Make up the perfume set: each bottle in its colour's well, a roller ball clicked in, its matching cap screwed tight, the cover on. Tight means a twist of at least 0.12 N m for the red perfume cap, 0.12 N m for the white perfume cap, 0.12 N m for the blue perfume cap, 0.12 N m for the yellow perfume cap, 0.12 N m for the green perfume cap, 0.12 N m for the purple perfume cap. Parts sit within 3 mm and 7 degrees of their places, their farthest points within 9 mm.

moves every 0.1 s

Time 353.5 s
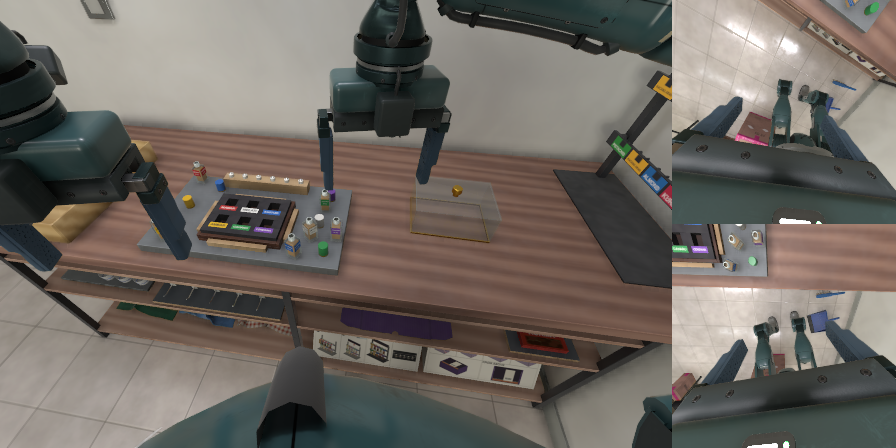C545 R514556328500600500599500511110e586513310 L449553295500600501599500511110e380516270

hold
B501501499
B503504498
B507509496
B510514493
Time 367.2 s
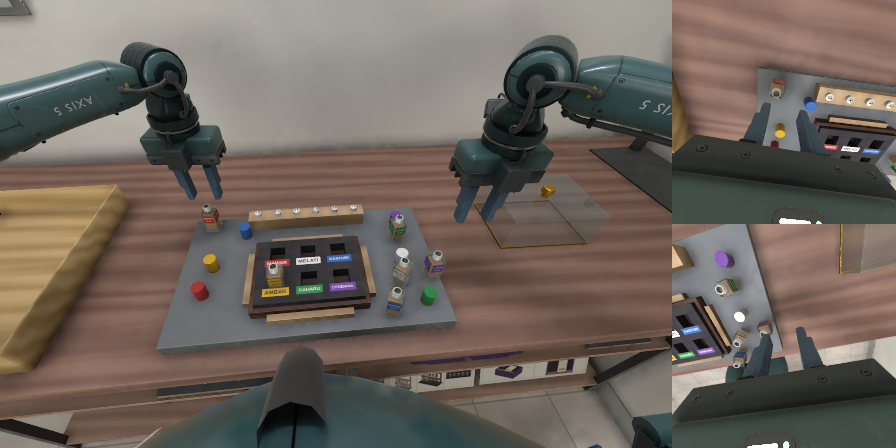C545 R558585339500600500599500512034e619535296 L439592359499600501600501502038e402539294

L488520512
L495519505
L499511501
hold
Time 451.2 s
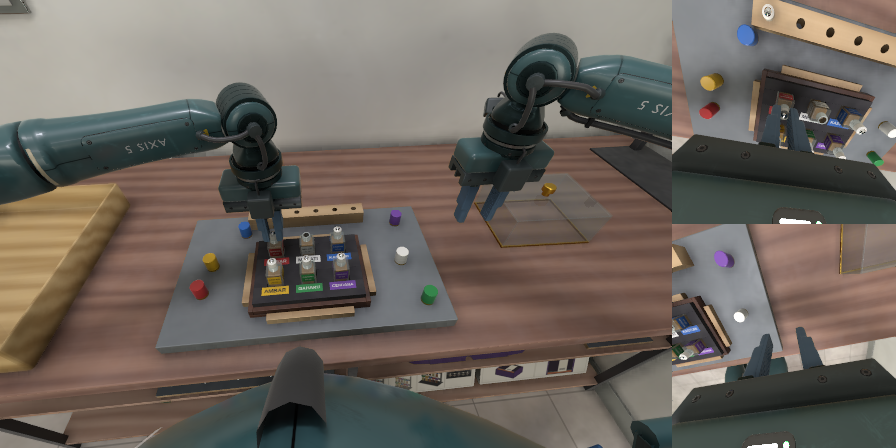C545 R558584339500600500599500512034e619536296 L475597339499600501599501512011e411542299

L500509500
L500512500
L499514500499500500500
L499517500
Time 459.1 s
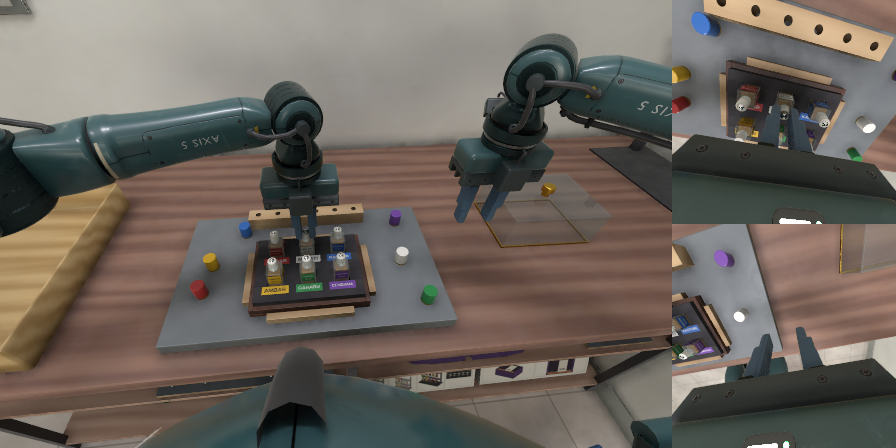C545 R558584340500600500599500512034e619536297 L488597341499600501599501512012e423543305

L500518500
L500519500
L500501501
hold
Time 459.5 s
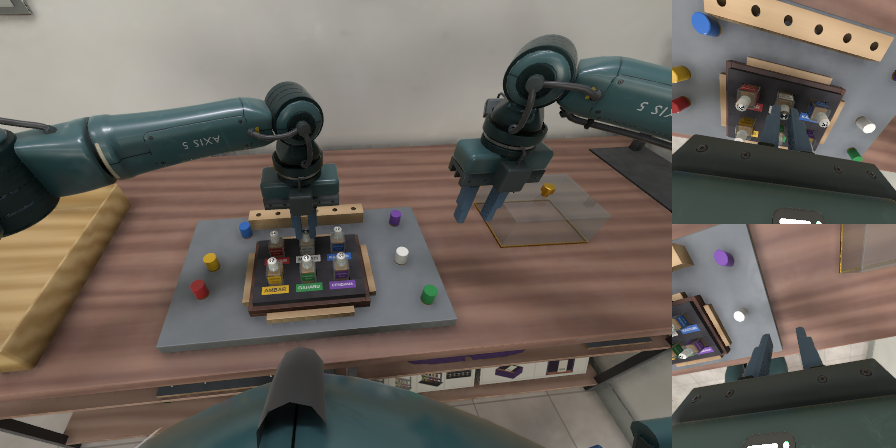C545 R558585340500600500599500512034e619536297 L488597341499600501599501512012e423543305

hold
hold
hold
hold
L500500500
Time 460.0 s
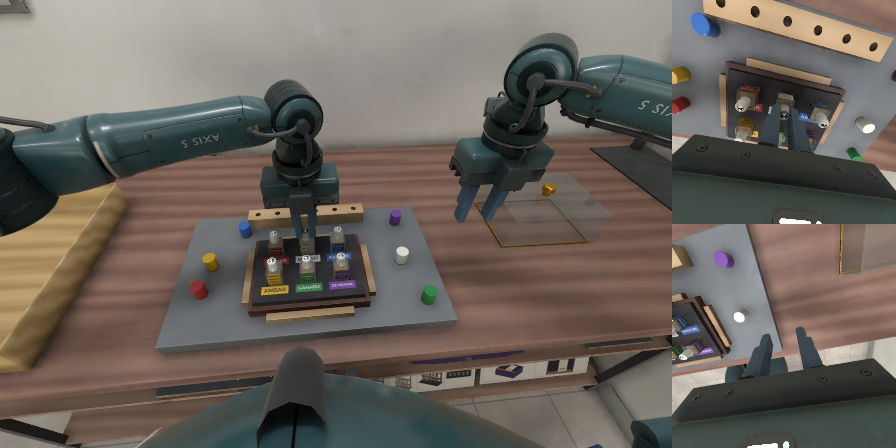C545 R555580337500600500599500510034e615532293 L485593340499600501599501510012e419538305

hold
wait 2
L500500500500500500522
hold
hold
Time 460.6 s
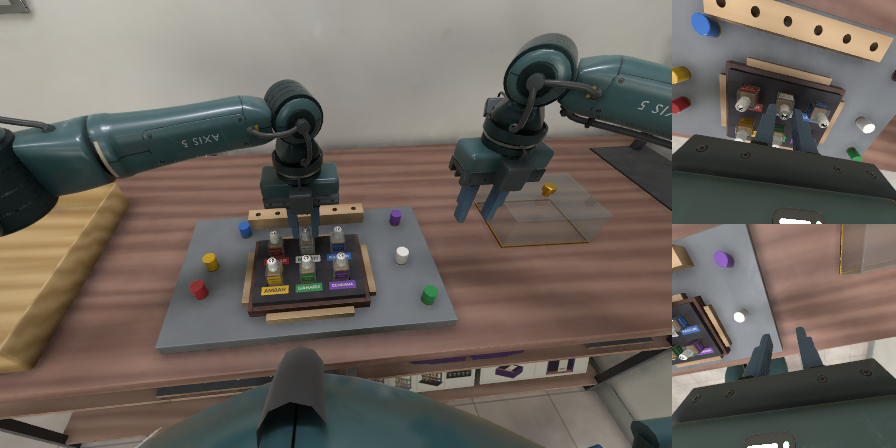C545 R558585339500600500599500512034e619536296 L488597341499600501599501512026e423543304

hold
hold
hold
L500499500500497500500
L498490501500484500500
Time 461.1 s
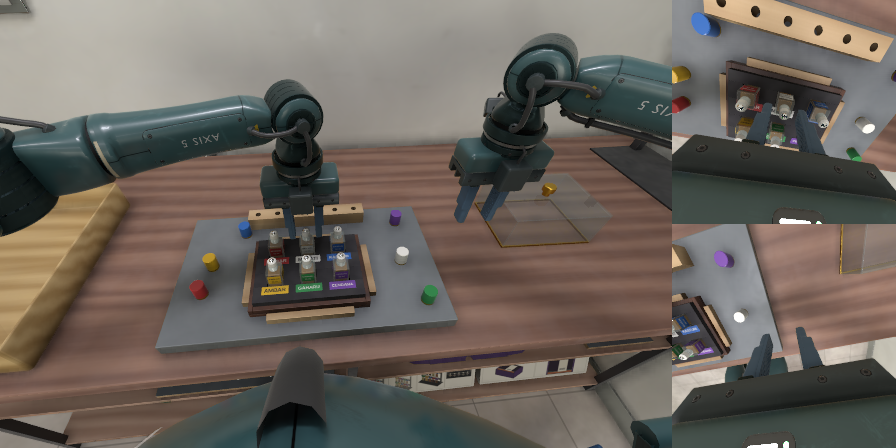C545 R558585339500600500599500512034e619536296 L488597341499600501599501514034e423543304

L494480502500469500500
L485480507500457500500
L475487512500452500500
L469494515500450500500
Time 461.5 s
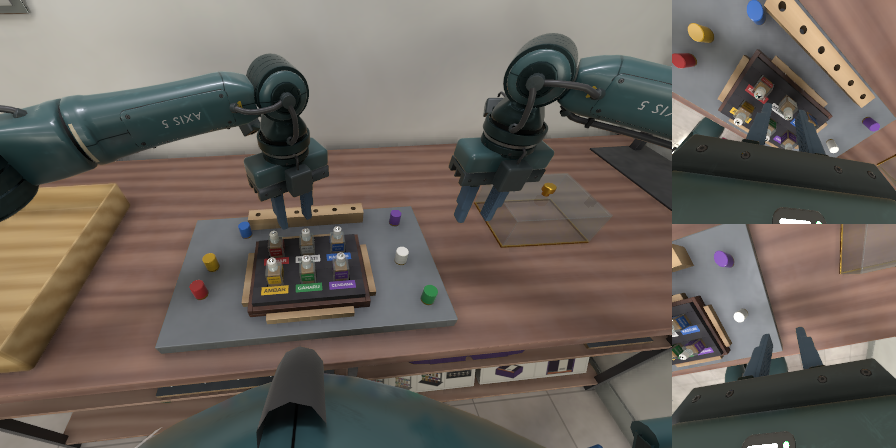C545 R558585339500600500599500512034e619536296 L484591343499600501583500556034e420540303

L468497516500450500500
L468500516500450500500
L468500517500450500500
L467501517500450500500
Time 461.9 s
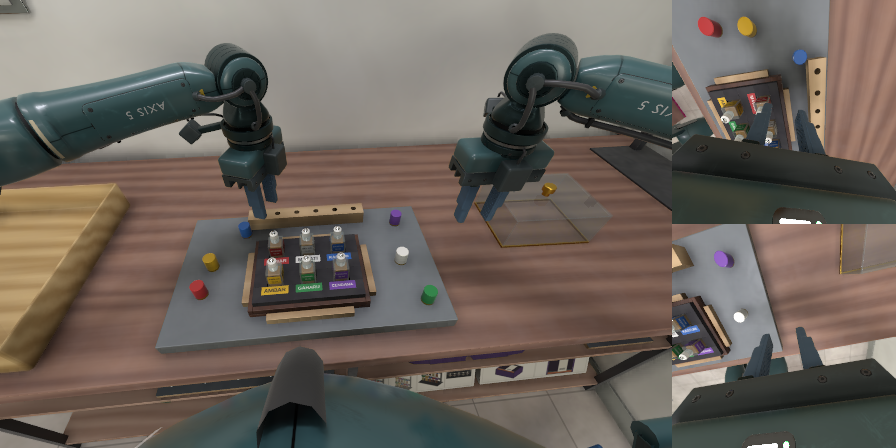C545 R558585339500600500599500512034e619536296 L469589350499600500517500599034e413539300

L468502516500450501500
L472511514500450501500
L477520511500450500500
L485528507501451500500
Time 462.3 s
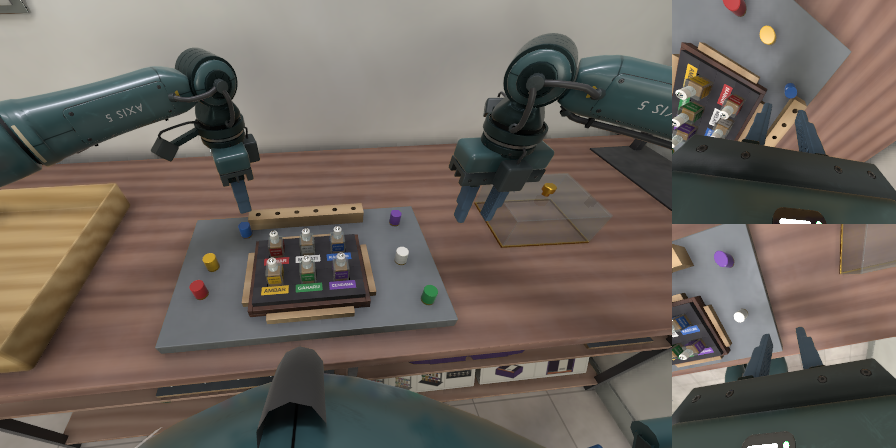C545 R558585339500600500599500512034e619536296 L457594355499600500448500585034e409542298

L491531504501454500500
L497529502500465500500
L499523501500476500500
L501513500500488500500
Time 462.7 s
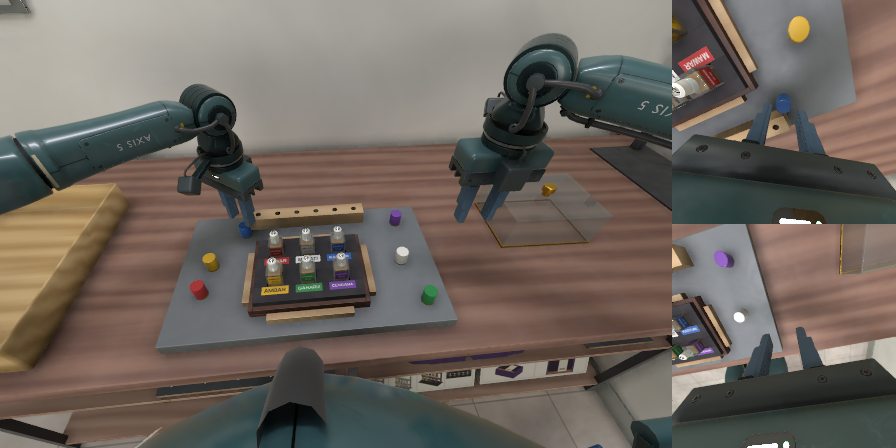C545 R558585339500600500599500512034e619536296 L455605356499600500412499548034e409547298

L500505500
hold
L500500500
L500501499
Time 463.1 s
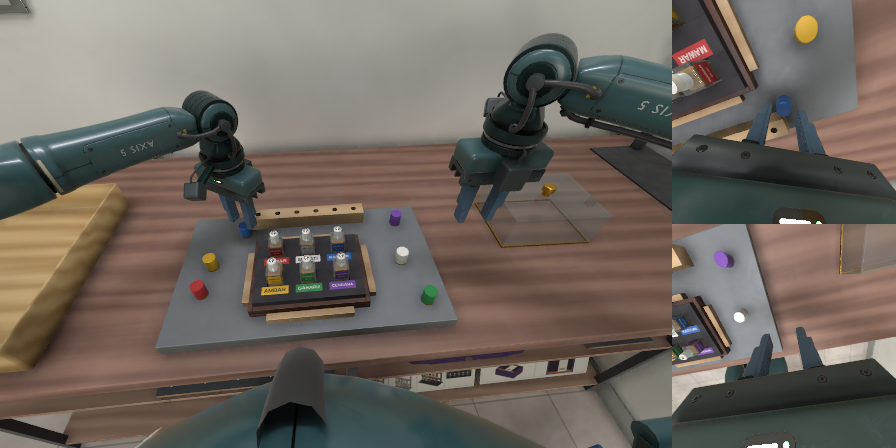C545 R558585339500600500599500512034e619536296 L455606356499600500411499545034e409548298

L499507498
L499513498501500500500
L499515498
L500512499
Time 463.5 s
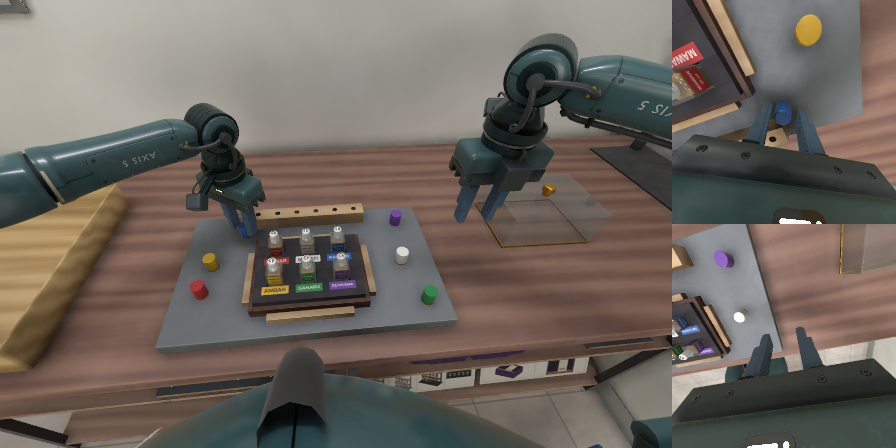C545 R558585339500600500599500512034e619536296 L454610356499600501410499545034e408550297

L500507500
hold
L500500500
hold
L500499500500499500500
L500495500500493500500
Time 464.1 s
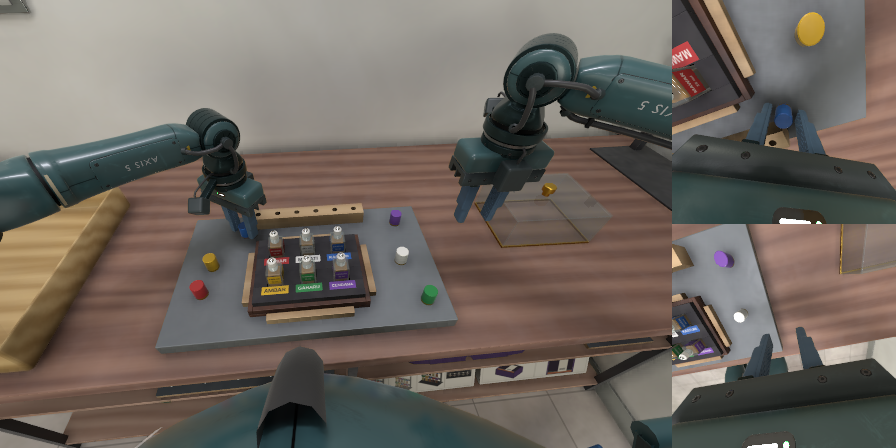C545 R558585339500600500599500512034e619536296 L454612355499600501410499544034e408551297

L500491500500487500500
L500489500500483500500
L500488500500482500500
L500488500500483500500
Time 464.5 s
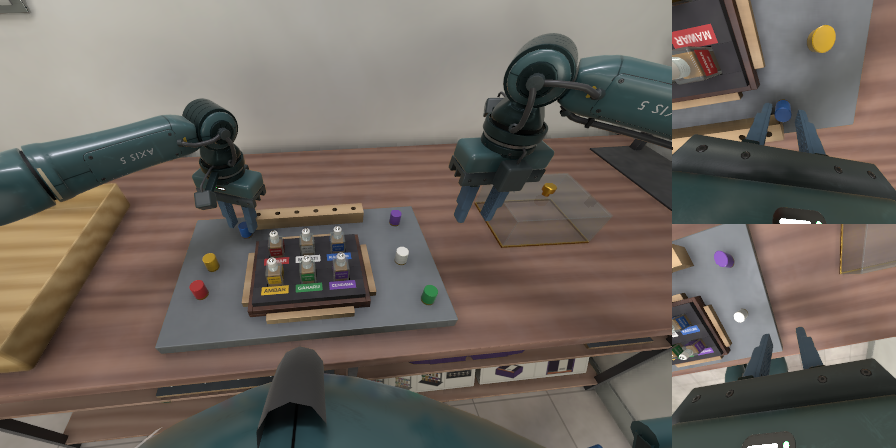C545 R558585339500600500599500512034e619536296 L454608356499600501403499524034e408549297

L500489500500484500500
L501495501500486500500
L501501501500490500500
hold
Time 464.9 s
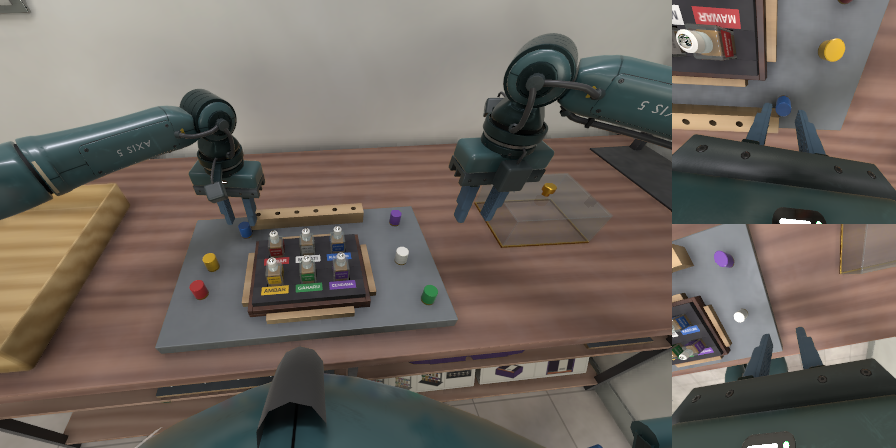C545 R558585339500600500599500512034e619536296 L455605356499600501400499506034e408548297

hold
L500500500500500500500
hold
L500501500
L501507500
L501513500
